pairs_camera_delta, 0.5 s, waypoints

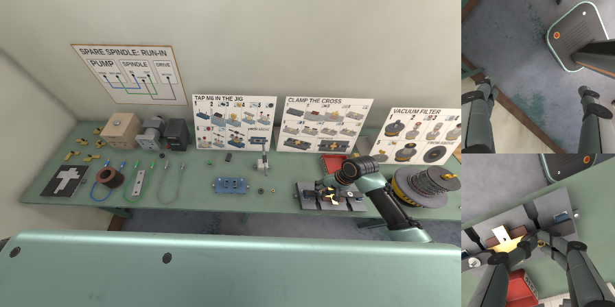R 408 171 685, 0 54 84, -93 -30 19, 0, tips 0 -9 145, 12 7 146, -12 10 147. L -328 420 654, 0 54 84, 75 56 -36, 126, tips 0 75 145, 12 -74 147, -12 -74 147. Base. Camera 1609, 0 -54 -84

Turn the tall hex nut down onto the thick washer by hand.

R: position x=-3 y=+1 z=-1 rotation rx=-0.1 ry=+32.8 rz=+51.3 grip=-1 thumb thumb_x=+0 thumb_y=+9 thumb_z=-4 index index_x=+0 index_y=-6 index_z=-3 middle middle_x=+0 middle_y=-8 middle_z=-3 | L: position x=+0 y=-1 z=+0 | base forward=+0 left=+1 turn_left=+0.0
